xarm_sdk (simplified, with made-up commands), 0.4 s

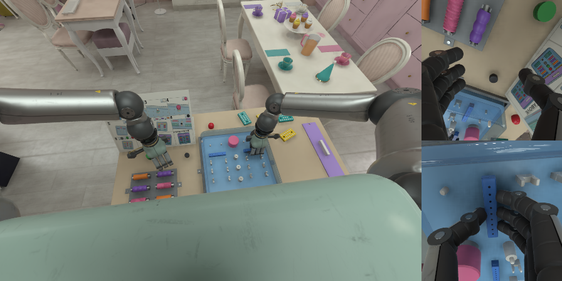R 422 -265 56, -4 1 -100, -100 -2 4, 10, tips 0 -15 144, 23 13 146, 0 13 147, -23 12 147. L 396 172 154, 0 0 -100, 94 35 0, 71, tips 0 45 145, 23 -43 146, 0 -43 147, -23 -43 147. Base. Camera 119 -8 781, 46 -6 -88, -12 -99 0
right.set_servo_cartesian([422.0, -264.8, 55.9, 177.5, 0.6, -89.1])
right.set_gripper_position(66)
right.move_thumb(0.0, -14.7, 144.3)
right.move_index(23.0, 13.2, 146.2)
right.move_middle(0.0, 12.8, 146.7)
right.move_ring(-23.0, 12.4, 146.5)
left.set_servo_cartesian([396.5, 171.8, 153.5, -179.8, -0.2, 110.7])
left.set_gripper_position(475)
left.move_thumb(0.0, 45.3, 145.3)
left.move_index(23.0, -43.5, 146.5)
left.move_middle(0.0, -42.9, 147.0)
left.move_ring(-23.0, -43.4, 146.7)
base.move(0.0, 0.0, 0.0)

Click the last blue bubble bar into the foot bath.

right.set_servo_cartesian([421.7, -264.1, 43.4, 177.6, 0.7, -89.0])
right.set_gripper_position(0)
right.move_thumb(0.0, 11.7, 129.9)
right.move_index(23.0, -1.8, 140.2)
right.move_middle(0.0, -2.3, 140.0)
right.move_ring(-23.0, -2.6, 140.3)
left.set_gripper_position(480)
left.move_thumb(0.0, 45.1, 145.3)
left.move_index(23.0, -43.6, 146.5)
left.move_middle(0.0, -43.2, 147.0)
left.move_ring(-23.0, -43.5, 146.7)
base.move(-0.1, -0.1, 0.0)
